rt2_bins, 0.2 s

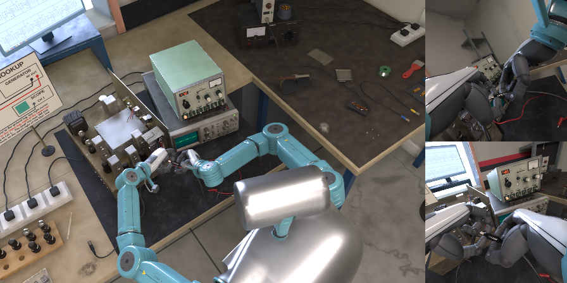R 564 -57 209, 60 49 -63, 57 -82 -9, 6, tips 17 29 107, 19 57 108, 7 43 74. L 576 -54 218, -8 -54 -83, -36 80 -48, 0, tips 17 -35 106, 19 -56 108, 6 -45 62. Base. Camera -128 361 1389, 45 -40 -80, -71 -70 -5

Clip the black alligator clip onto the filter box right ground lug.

0 128 128 128 128 128 128 243 128 130 127 128 129 128 128 128 128 128 128 128 128 128 128 255 128 128 128 128 128 128 128 128 128 128 128 128
